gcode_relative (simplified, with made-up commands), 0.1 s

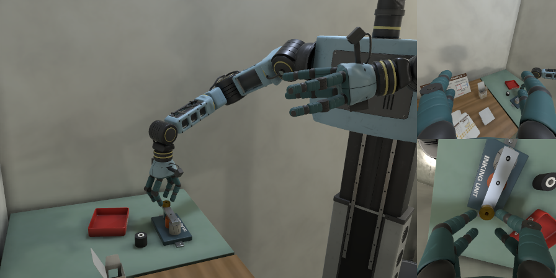R 315 -514 83, 0 0 -100, 100 -7 0, 30, tips 18 -23 131, 19 23 131, -19 23 131, -19 -23 131. L 439 -23 512, 54 -81 -22, -83 -56 3, 112, tips 19 66 131, 19 -66 131, -19 -66 131, -19 66 131. Camera 1020 292 620, -72 -63 -30, -67 74 4

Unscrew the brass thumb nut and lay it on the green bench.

T1 G91 G1 X-4.0 Y2.5 Z0.7 A0.1 B0.1 C-12.6 S30.0
